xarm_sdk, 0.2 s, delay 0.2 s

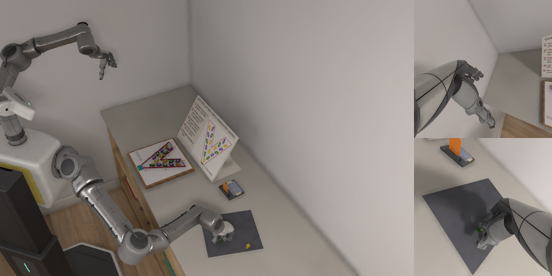R 182 -796 30, -16 13 -98, 76 -62 -20, 1, tips 18 38 122, 19 63 124, 7 47 75, -10 44 67. L 671 -54 492, 0 0 -100, -100 0 0, 104, tips 9 10 133, 25 -112 135, 6 -113 135, -11 -113 131. Base. Camera -747 -995 1547, 70 20 -68, 29 -96 1
right.set_servo_cartesian([181.6, -796.4, 30.0, -168.3, 0.0, 50.9])
right.set_gripper_position(7)
right.move_thumb(17.6, 38.0, 122.4)
right.move_index(18.6, 63.3, 124.1)
right.move_middle(6.6, 46.8, 74.7)
right.move_ring(-10.4, 44.1, 66.5)
left.set_servo_cartesian([671.5, -53.8, 492.5, 179.9, 0.1, -90.0])
left.set_gripper_position(850)
left.move_thumb(8.8, 9.9, 133.1)
left.move_index(24.9, -112.5, 134.8)
left.move_middle(6.5, -112.6, 135.3)
left.move_ring(-11.4, -113.2, 131.3)
base.move(0.0, 0.0, 0.0)

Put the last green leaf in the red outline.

right.set_servo_cartesian([224.3, -743.4, 53.6, -168.8, 0.3, 63.9])
right.set_gripper_position(0)
right.move_thumb(17.5, 41.4, 121.3)
right.move_index(18.9, 61.2, 122.7)
right.move_middle(6.5, 47.3, 74.0)
right.move_ring(-11.4, 44.1, 65.5)
left.set_servo_cartesian([671.7, -53.5, 492.4, 179.9, 0.1, -90.0])
